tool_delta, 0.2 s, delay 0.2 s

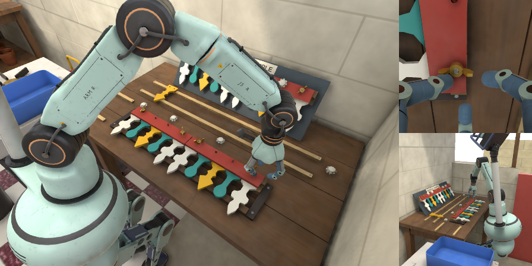R 187 616 434, 0 100 1, 92 0 38, 41, tips 0 -25 145, 26 15 146, -26 15 147. Base. Camera 676, -1 71 70, 100 2 0

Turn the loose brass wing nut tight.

R533511501500500500504t500494502i499500501m501500500 B500500500
